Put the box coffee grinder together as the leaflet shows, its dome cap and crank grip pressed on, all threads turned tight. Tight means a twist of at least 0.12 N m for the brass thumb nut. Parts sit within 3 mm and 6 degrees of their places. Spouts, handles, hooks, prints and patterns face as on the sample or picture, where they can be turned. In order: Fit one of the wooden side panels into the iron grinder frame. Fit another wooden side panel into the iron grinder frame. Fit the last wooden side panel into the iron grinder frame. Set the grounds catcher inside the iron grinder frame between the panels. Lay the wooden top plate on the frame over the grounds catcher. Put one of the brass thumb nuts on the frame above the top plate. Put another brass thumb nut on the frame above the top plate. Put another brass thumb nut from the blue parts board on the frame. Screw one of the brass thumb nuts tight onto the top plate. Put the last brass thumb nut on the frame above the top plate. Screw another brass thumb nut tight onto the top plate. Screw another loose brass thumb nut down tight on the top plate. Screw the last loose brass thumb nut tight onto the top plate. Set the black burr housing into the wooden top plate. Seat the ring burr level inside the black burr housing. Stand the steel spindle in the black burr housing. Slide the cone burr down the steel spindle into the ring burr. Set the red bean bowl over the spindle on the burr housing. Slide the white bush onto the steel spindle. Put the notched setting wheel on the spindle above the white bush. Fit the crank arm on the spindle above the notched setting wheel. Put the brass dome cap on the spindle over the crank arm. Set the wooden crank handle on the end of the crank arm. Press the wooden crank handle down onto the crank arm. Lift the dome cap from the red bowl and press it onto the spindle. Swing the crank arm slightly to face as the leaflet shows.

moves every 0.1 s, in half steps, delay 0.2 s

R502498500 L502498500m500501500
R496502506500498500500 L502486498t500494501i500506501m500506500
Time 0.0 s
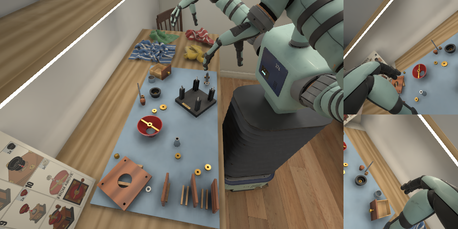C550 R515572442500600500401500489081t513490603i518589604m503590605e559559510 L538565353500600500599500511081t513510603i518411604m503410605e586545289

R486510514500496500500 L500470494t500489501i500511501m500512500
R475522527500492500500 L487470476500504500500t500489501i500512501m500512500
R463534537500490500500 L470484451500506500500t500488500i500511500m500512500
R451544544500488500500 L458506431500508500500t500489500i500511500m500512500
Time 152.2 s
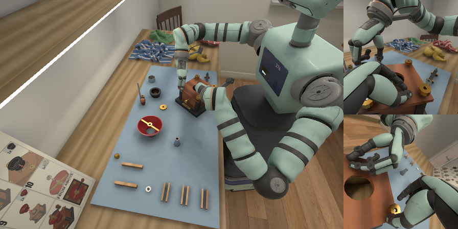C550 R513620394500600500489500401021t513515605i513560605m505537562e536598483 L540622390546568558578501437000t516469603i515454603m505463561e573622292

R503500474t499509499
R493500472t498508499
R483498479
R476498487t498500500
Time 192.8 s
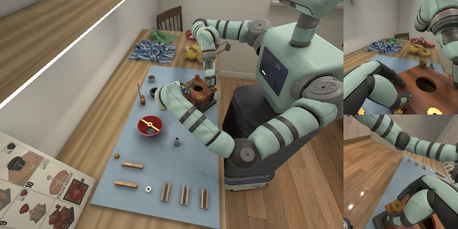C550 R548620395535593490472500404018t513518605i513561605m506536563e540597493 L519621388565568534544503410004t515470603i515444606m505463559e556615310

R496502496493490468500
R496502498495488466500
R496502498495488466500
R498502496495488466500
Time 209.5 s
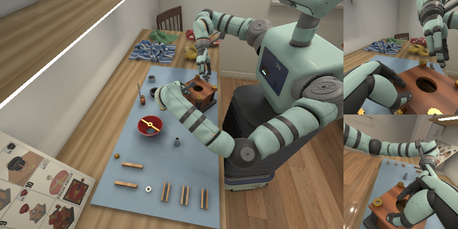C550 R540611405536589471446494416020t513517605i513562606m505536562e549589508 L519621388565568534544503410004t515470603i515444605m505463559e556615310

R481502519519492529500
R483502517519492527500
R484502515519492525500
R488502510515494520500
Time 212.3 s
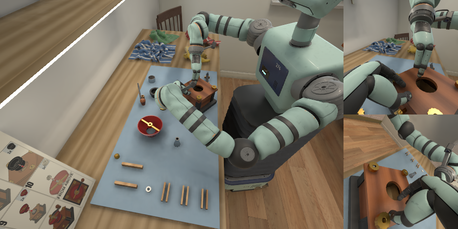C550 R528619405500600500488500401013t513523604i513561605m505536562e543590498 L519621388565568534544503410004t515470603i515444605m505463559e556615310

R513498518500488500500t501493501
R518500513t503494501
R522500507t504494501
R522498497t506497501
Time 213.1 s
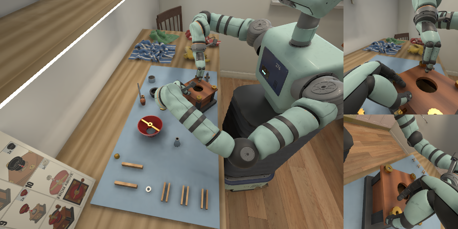C550 R533620410499600500499500400023t513513605i513561605m505536562e546590503 L519621388565568534544503410004t515470603i515445605m505463559e556615310

R499498470t501506500
R487498474t499507499
R477498481t498506499
R472500495t496504499
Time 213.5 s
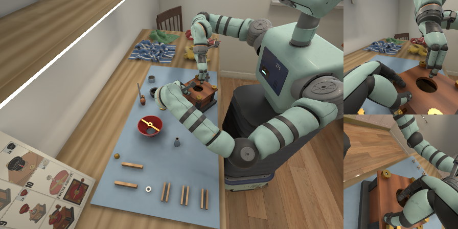C550 R534620406500600500499500400022t517514605i513561605m505536562e543590499 L519621388565568534544503410004t515470603i515445605m505463559e556615310

R474500509t495501500
R485500519
R495500522t496497500
R503500522t498494501
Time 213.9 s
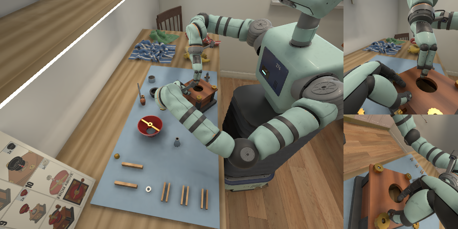C550 R529619405500600500499500400012t514523604i513561605m505536562e542591498 L519621388565568534544503410004t515470603i515444605m505463559e556615310

R509498520t500492501
R517498515t501492501
R522498507t503493501
R524498497t505496501
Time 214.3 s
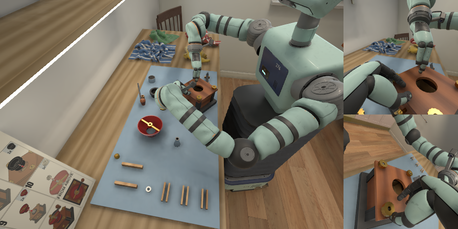C550 R529620410499600499499499400015t508520604i513561605m505536562e545591502 L519621388565568534544503410004t515470603i515445605m505463559e556615310

R522498489t506498501
R515498483t506501500
R511500478t505503500
R505500474t504505500
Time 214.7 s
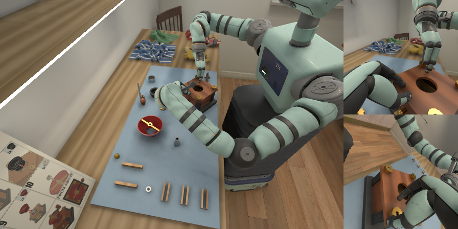C550 R533620411499600500499500400023t510513605i513561605m505536562e546590503 L519621388565568534544503410004t515470603i515445605m505463559e556615310

R499498470t502507499
R487498474t500508499
R477498481t498508499
R472500495t496506499
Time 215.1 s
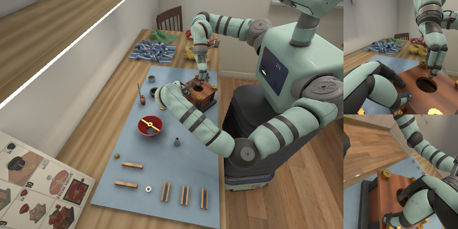C550 R534620405500600500499500400021t517515605i513561605m505536562e543590499 L519621388565568534544503410004t515470603i515445605m505463559e556615310

R474500509t495503500
R485498519t495500500
R495498522t496497501
R503500522t497494501
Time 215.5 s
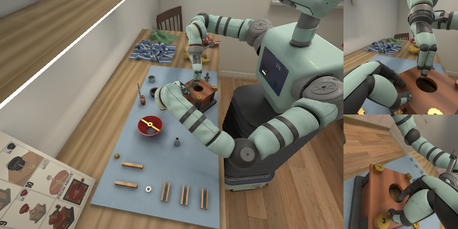C550 R529620405500600500499500400012t515523603i513561605m505536562e542591498 L519621388565568534544503410004t515470603i515445605m505463559e556615310

R509500520t499492501
R516500513t501492501
R520498507t503492501
R514498504t506495501
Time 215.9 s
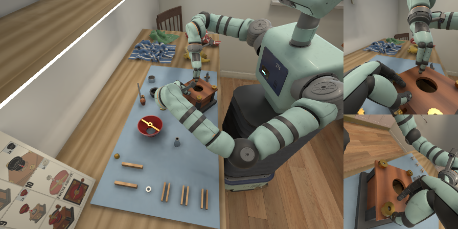C550 R529620410499600500499499400014t508521604i513561605m505536562e545591502 L519621388565568534544503410004t515470603i515445605m505463559e556615310

Rt507498501
Rt506499501
Rt503501500
R502498494t500503500
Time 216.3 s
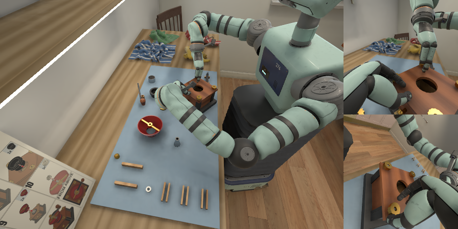C550 R531620412499600500499500400021t512515605i513561605m505536562e546590504 L519621388565568534544503410004t515470603i515445605m505463559e556615310

R510498492
R516498489t498503500
R515498483t500504499
R513498478t500506499
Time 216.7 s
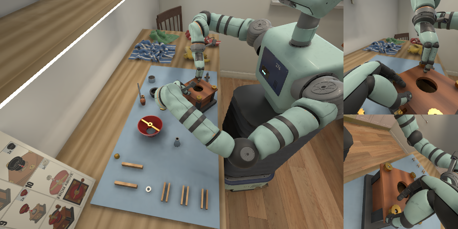C550 R533620411499600500499500400021t512514605i513561605m505536562e546590504 L519621388565568534544503410004t515470603i515445605m505463559e556615310

R505498472t501507499
R497498468t500509499
R485498472t498509499
R477498481t496507499
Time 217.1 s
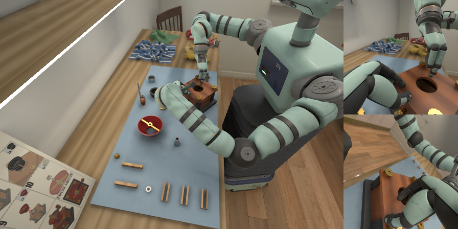C550 R535620407500600500499500400021t515515605i513561605m505536562e544590501 L519621388565568534544503410004t515470603i515445605m505463559e556614310

R474500495
R474500509t498499500
R485498519t500496501
R495498520
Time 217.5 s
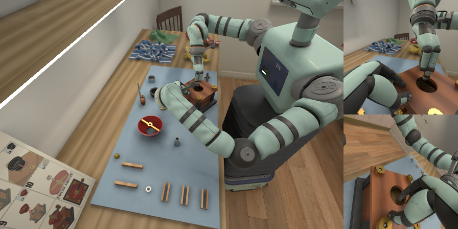C550 R530620404500600500499500400013t512522604i513561605m505536562e542591497 L519621388565568534544503410004t515470603i515445605m505463559e556615310

R503498520t501494501
R511498520t502494501
R516500513t503494501
R520498507t505495501
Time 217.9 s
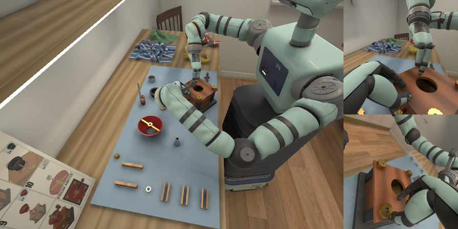C550 R529620409499600499499499400015t510521604i513561605m505536562e544591501 L519621388565568534544503410004t515470603i515445605m505463559e556615310

R514498502t506497500
Rt506499500
Rt505501500
Rt503502500
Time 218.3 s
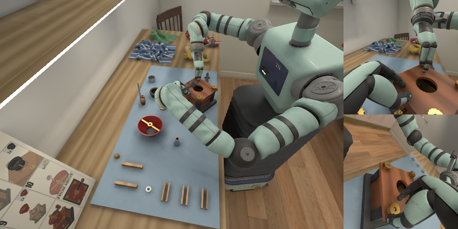C550 R531620411499600499499499400021t512515605i513561605m505536562e546590504 L519621388565568534544503410004t515470603i515445605m505463559e556615310

Rt502503499
hold
R504498496t501503499
R510498494t501504500
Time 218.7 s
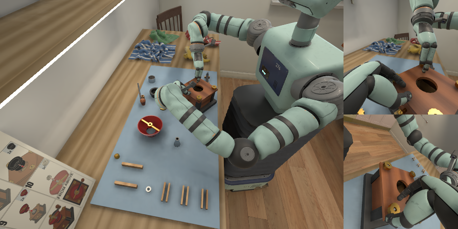C550 R531620411499600500499500400021t514515605i513561605m505536562e546590504 L519621388565568534544503410004t515470603i515445605m505463559e556615310

R516498489
R515498481t501505500
R513498478
Rt500507499
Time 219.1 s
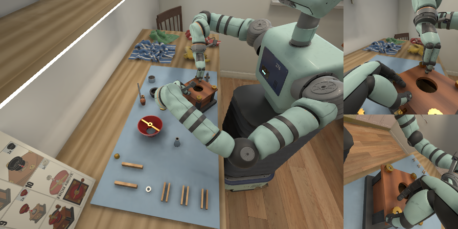C550 R534620410500600500499500400021t514515605i513561605m505536562e546590503 L519621388565568534544503410004t515470603i515445605m505463559e556615310

hold
Rt499509499
Rt499510499
Rt499510499
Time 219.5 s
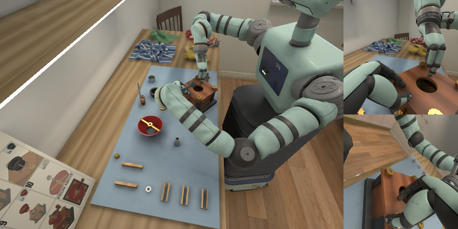C550 R535620409499600500499500400022t514514605i513561605m505536562e545590502 L519621388565568534544503410004t515470603i515445605m505463559e556615310

Rt499510498
R500498492t499510498
R497498482t499511498
R495498472
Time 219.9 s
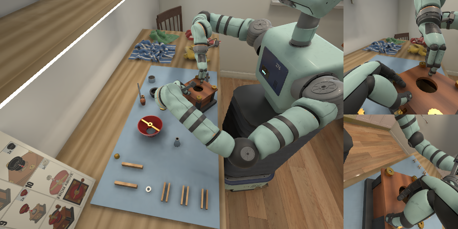C550 R535620409500600500499500400020t514516605i513561605m505536562e545590502 L519621388565568534544503410004t515470603i515445605m505463559e556614310

R485496470t498512498
R477498475t496511498 Li499509498
R484500489t498500500
R496498496t500493501
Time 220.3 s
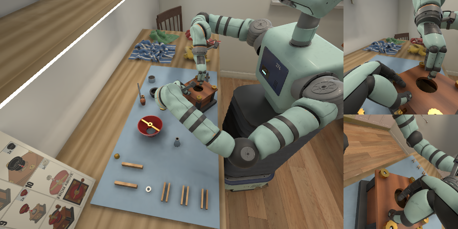C550 R533620404500600500499500400011t513525603i513560605m505536562e542590498 L519621388565568534544503410004t515470603i515445605m505463559e556615310

hold
Rt501494501 L508520494
R498498498
R488498504
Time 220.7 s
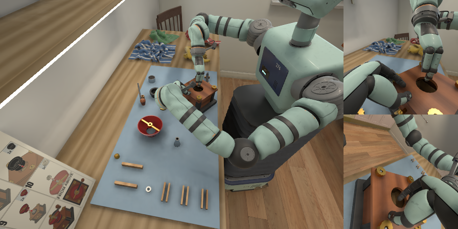C550 R532620403500600500499500400015t512520604i513560605m505536562e541590497 L519621388565568534544503410004t515470603i515445605m505463559e556615310

R480498511
R485500519t499497501
R495500522
R499500516t499492501 L508520496
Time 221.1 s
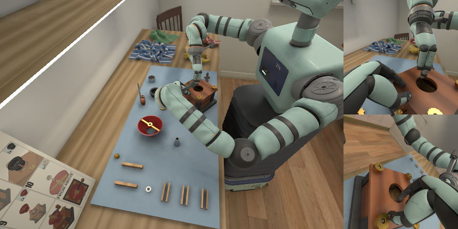C550 R529620405500600499499499400014t514522604i513560605m505536562e542591498 L519621388565568534544503410003t515470603i515444606m505463559e556615310

Rt500491501
Rt501489501
Rt501488501
R500498498t501487501
R496498492t501486501
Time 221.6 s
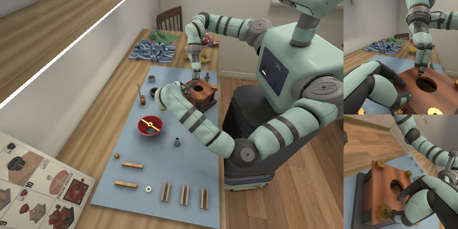C550 R528620408500600500499500400012t512524604i513560605m505536562e544591500 L519621387565568534544503410003t515470603i515444606m505463559e556615310

R494500488t501487501
R494500508t501491501
R501498530t501501500i500497500
R519498531t500507500
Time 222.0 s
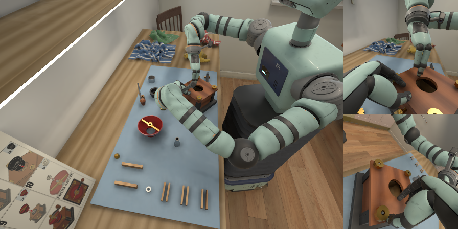C550 R527620406500600500499500400022t512513605i513560605m505536562e543591499 L519621388565568534544503410004t515470603i515444606m505463559e556615310

R533498523
R522498509t500506500
R508498500502500500500t500502500i500498500
Rt500507498i501493498m500500499
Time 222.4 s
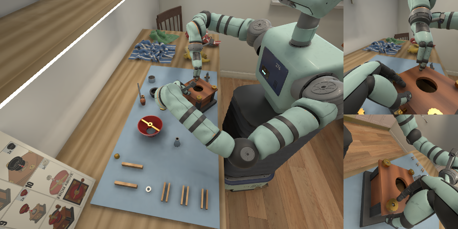C550 R531620413499600499499499400019t513515605i513558605m505536562e547590505 L519621388565568534544503410004t515470603i515445606m505463559e556614310

Rt500503500i500497500m500501500
Rt500505500i500498500
Ri500502500m500500501
Rt500504500
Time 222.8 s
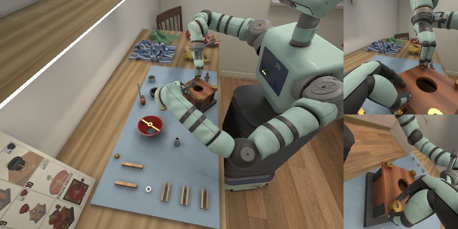C550 R532620413499600500499500400012t513521604i513555605m505536562e547590505 L519621388565568534544503410004t515470603i515445606m505463559e556614310

Rt500501500i500498500
Rt500509498i501489498m500500499
Rt501517494i502481494m500500497
Rt502522491i503478491
